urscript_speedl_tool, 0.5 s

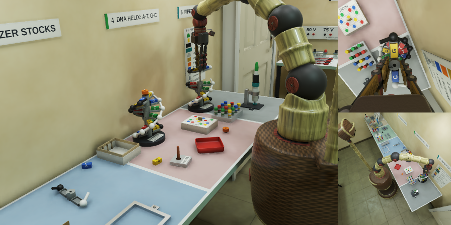R 151 353 1641, -1 100 0, -53 0 85, 28. Base. Camera 603, -2 35 94, 100 5 0

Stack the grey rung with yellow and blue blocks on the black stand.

speedl(in_tool([-0.001, 0.004, 0.093, 0.00, 0.00, 0.00]), a=5)
rq_move(220)
set_base([0.000, 0.000, 0.000])
